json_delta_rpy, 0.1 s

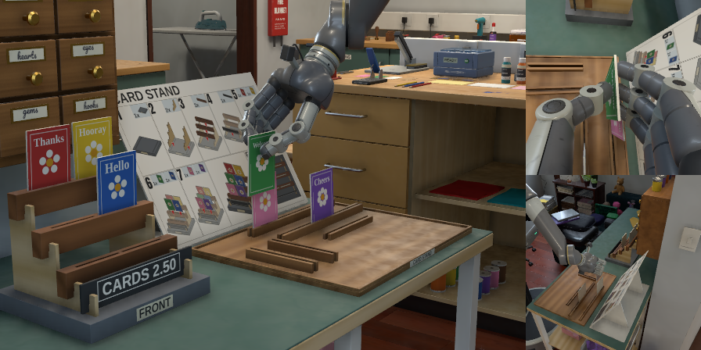R 621 -141 175, 38 58 -72, 90 -42 14, 0, tips 0 -12 175, 30 10 178, 0 9 178, -30 9 178. Base. Camera 173 1230 448, 30 -93 -22, -95 -31 0

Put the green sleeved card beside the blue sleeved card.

{"arm": {"position": {"x": 7.1, "y": 21.1, "z": 3.3}}}
